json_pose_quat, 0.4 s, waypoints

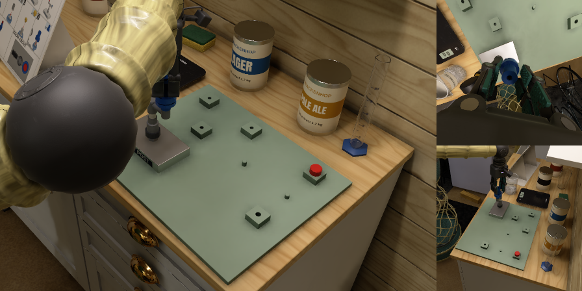R 736 -322 218, 0 1 -100, -70 -71 0, 39. Camera 123 -903 827, 60 43 -68, 63 -77 6
{"arm": {"position": [0.736, -0.322, 0.218], "rotation": [0.002, -0.926, 0.378, 0.003], "gripper": 0.039}}

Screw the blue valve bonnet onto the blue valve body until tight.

{"arm": {"rotation": [0.003, -0.999, -0.045, 0.003]}}
